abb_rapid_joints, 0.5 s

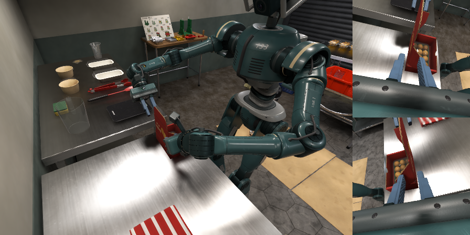R joints 68 26 -61 65 -66 71 -64, 573 -40 133, -4 82 -57, 100 3 -4, 26. L joints 65 39 -57 67 -63 77 -70, 569 151 137, 1 -82 -58, -100 -3 2, 27. Torso joints 460. Base. Camera 781 604 606, -36 -71 -60, -89 45 0
T_ROB_R: MoveAbsJ [67.7,26.4,-61.5,64.5,-66.4,71.3,-64.4], vmax, fine, tool0;
T_ROB_R: g_MoveTo 25.8;
T_ROB_L: MoveAbsJ [64.8,39.1,-56.8,67.4,-63.1,76.6,-69.7], vmax, fine, tool0;
T_ROB_L: g_MoveTo 27.4;
Set_torso [460.3];
Set_base [0.0,0.0,0.0];

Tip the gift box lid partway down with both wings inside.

T_ROB_R: MoveAbsJ [64.9,27.4,-62.7,74.8,-71.4,62.2,-62.1], vmax, fine, tool0;
T_ROB_R: g_MoveTo 28.7;
T_ROB_L: MoveAbsJ [61.3,40.9,-57.3,79.4,-67.6,66.7,-67.0], vmax, fine, tool0;
Set_base [0.1,0.0,0.0];
